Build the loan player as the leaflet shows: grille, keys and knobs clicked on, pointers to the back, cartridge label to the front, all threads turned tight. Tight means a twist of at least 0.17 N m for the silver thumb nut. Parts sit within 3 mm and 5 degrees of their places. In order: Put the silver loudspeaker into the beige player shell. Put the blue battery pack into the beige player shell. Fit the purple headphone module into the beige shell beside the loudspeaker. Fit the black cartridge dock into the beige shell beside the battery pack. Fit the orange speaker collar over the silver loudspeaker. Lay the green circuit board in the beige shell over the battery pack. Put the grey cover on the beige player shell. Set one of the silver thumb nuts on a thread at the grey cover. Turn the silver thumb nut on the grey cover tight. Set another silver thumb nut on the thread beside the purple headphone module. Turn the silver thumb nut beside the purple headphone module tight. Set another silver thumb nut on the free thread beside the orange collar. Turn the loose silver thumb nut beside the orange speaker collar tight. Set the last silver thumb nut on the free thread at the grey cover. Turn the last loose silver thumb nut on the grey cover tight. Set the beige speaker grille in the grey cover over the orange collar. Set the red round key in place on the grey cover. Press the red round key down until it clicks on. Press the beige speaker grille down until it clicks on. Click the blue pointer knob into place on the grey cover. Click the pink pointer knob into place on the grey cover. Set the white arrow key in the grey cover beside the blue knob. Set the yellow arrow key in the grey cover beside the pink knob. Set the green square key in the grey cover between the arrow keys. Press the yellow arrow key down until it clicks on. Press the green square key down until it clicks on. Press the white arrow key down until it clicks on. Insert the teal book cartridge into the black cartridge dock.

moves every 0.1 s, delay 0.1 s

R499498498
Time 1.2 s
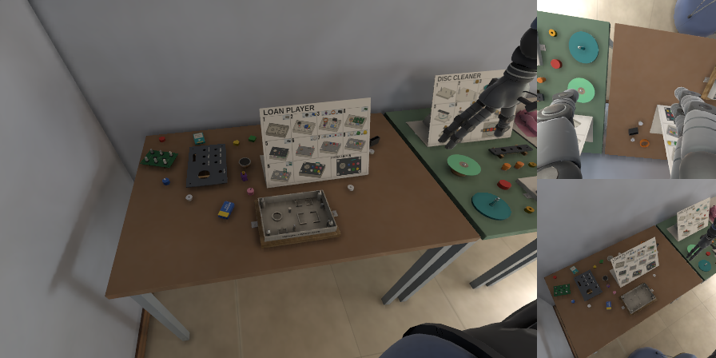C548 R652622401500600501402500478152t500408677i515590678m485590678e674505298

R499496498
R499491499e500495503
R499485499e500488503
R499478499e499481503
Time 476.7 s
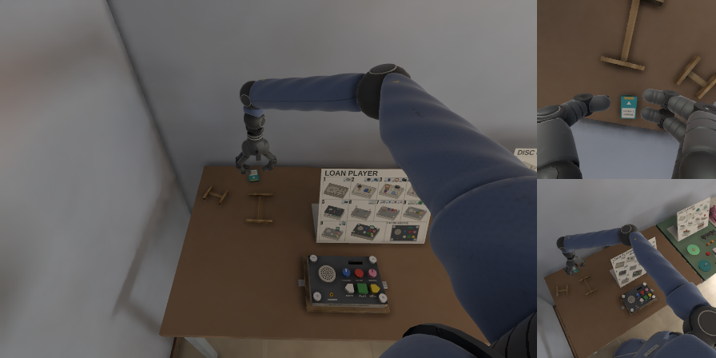C548 R484703447499600499401499487046t500465659i515533660m485533660e563576383

R490523532
R493523523502499500500
R496521513
R499516505
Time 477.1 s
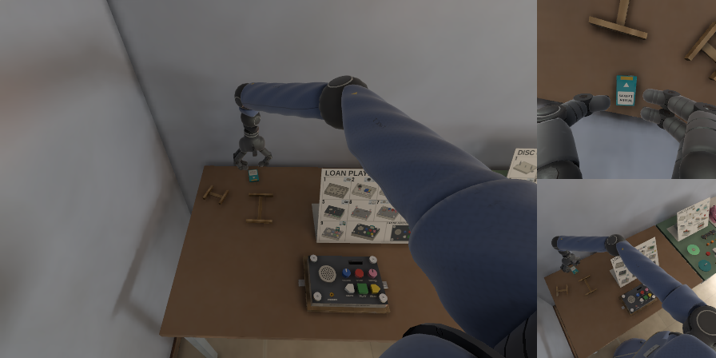C548 R480711460499600499401499485046t500465659i515533660m485533660e543583381

R499510501
hold
R500501497
hold
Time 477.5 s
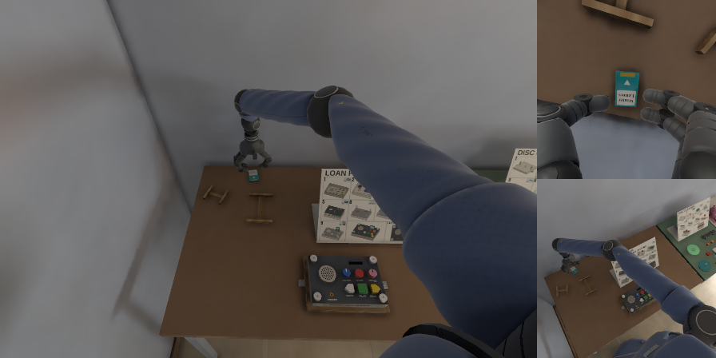C548 R480718463499600500401499485046t500465659i515533660m485533660e538587380

hold
hold
hold
R500498497
hold
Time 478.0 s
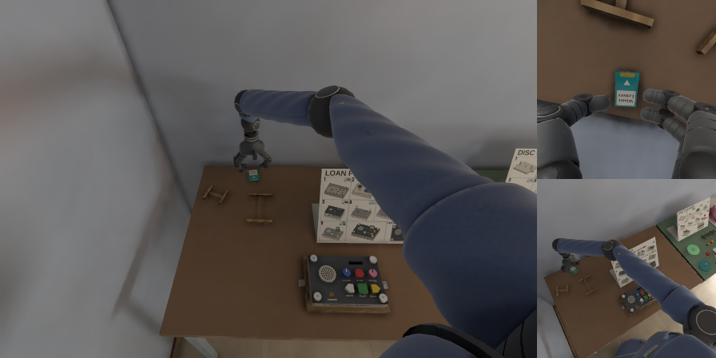C548 R480718463499600501401499485046t500465659i515533660m485533660e539587380

hold
hold
R500502497
R500506497
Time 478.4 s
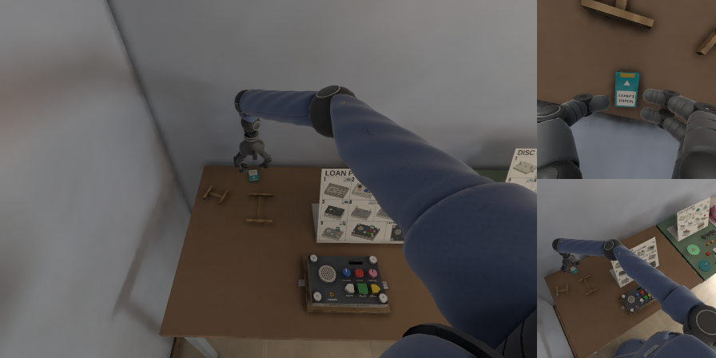C548 R480718463499600501401499485046t500465659i515533660m485533660e539587380

R500508498
R499507498
R499511498500499499500
R500515498
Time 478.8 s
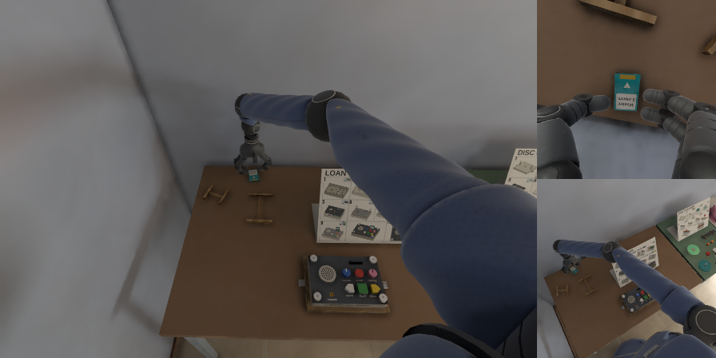C548 R480722463499600500401499485046t500465659i515533660m485533660e537589379

R500514498
R500510498
R500507498
R500505497
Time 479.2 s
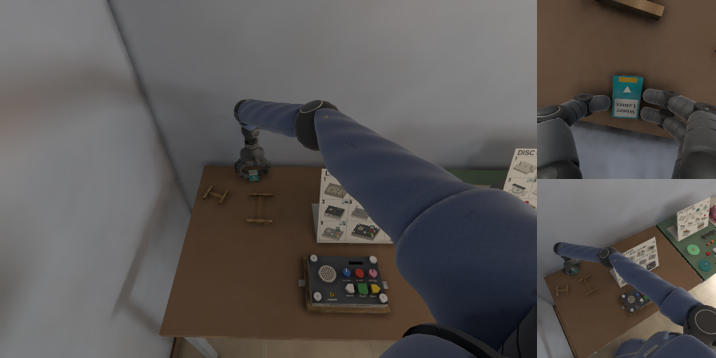C548 R480728463500600500401500484046t500465659i515533660m485533660e531594376

R500502497
hold
hold
hold
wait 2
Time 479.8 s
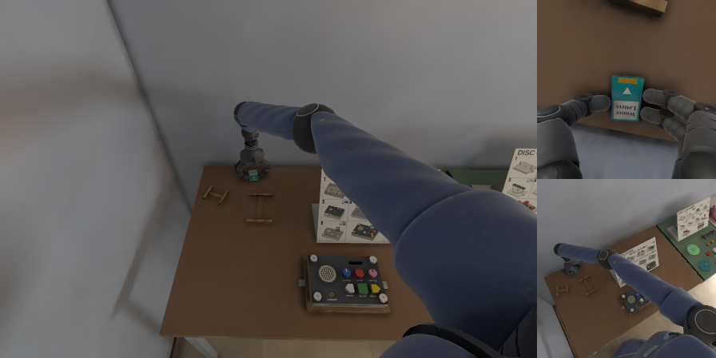C548 R480730463500600500401500484046t500465659i515533660m485533660e529596376

R501498496
hold
hold
R500498496
hold
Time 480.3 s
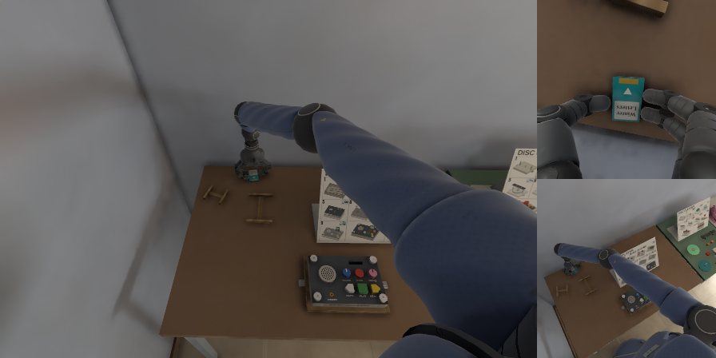C548 R480730463500600500401500484046t500465659i515533660m485533660e529596376

Rt500503500i500496500m500496500
Rt500511500i500488500m500488500
Ri500488500
Rt500502499i500499499m500500499
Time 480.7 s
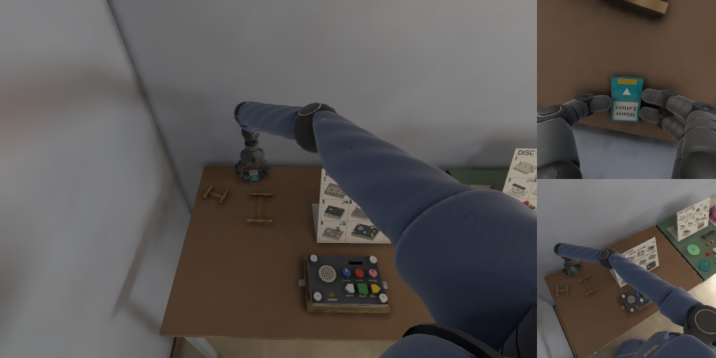C548 R480730463500600500401500484040t500468659i515530660m485530660e530596376

Rt500504497i500499498m500500498
R501499496i500500498
R500495496t500505498i500497499m500498500
R500492497m500497500
